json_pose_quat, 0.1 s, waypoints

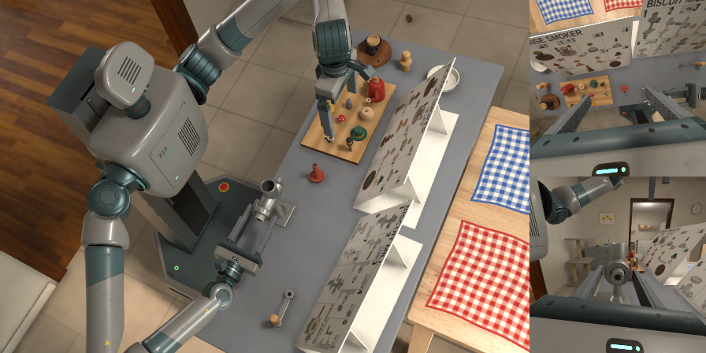R 387 -48 904, 0 100 0, 99 0 -13, 69. L 543 200 1169, 0 0 -100, 0 -100 0, 128. Base. Camera 925 -473 2275, -37 34 -86, 87 46 -19
{"right": {"position": [0.387, -0.048, 0.904], "rotation": [0.533, -0.531, -0.466, -0.465], "gripper": 0.069}, "left": {"position": [0.543, 0.200, 1.169], "rotation": [0.000, -1.000, -0.001, -0.001], "gripper": 0.128}, "base": [0.000, 0.000, 0.000]}

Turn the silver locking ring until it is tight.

{"right": {"rotation": [0.534, -0.532, -0.466, -0.464], "gripper": 0.029}, "left": {"position": [0.543, 0.199, 1.169], "rotation": [0.000, -1.000, 0.000, 0.000]}}
